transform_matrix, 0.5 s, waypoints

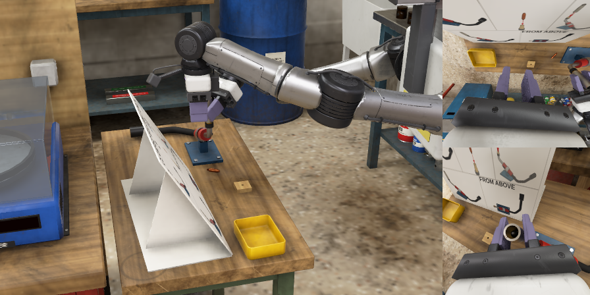R 653 -49 179, 63 53 -57, 65 -76 0, 24. L 681 170 271, 0 0 -100, 2 -100 0, 25. Base. Camera 729 1470 829, -7 -89 -45, -100 8 -1
right matrix: 0.436 0.646 0.627 0.653 0.365 -0.764 0.533 -0.049 0.823 -0.003 -0.568 0.179; gripper: 0.024
left matrix: 1.000 0.020 -0.002 0.681 0.020 -1.000 0.002 0.170 -0.002 -0.003 -1.000 0.271; gripper: 0.025
base: 0.000 0.000 0.000

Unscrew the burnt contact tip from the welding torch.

right matrix: 0.443 0.619 0.648 0.654 0.347 -0.785 0.513 -0.068 0.827 -0.003 -0.562 0.256; gripper: 0.000
left matrix: 0.997 -0.078 -0.001 0.669 -0.078 -0.997 0.003 0.124 -0.001 -0.002 -1.000 0.263
